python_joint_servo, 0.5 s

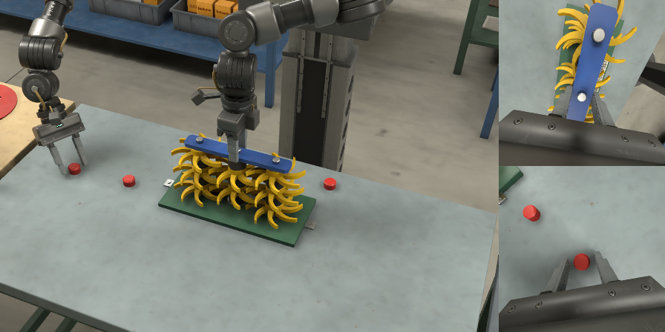R joints 80 57 -110 72 -37 22 -125, 591 -440 870, 27 42 -86, 84 -54 0, 46. L joints 105 -8 -115 71 -69 23 -102, 560 -14 1016, 0 0 -100, -100 4 0, 36. Torso joints 793. Base. Camera 1608 386 1932, -72 -25 -65, -34 94 1
right.servo_j([1.402, 0.989, -1.917, 1.262, -0.654, 0.381, -2.178])
right.gripper.move(0.046)
left.servo_j([1.834, -0.133, -2.012, 1.244, -1.198, 0.396, -1.787])
left.gripper.move(0.036)
torso.move(0.793)
base.move(0.000, 0.000, 0.000)

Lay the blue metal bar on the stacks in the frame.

right.gripper.move(0.006)
left.servo_j([1.831, -0.135, -2.014, 1.237, -1.197, 0.397, -1.790])
left.gripper.move(0.054)
